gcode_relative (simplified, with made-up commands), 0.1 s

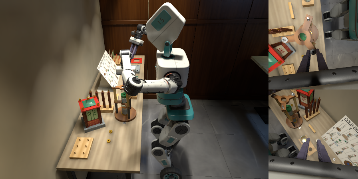R 360 -279 367, 36 35 -87, 71 -71 0, 28. L 356 127 311, 0 0 -100, -100 0 0, 22. Base. Camera 215 1249 1060, 7 -83 -56, -100 -6 -3

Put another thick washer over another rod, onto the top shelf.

T2 G91 G1 X0.0 Y-0.5 Z-2.4 A0.0 B0.0 C0.0 S9.0
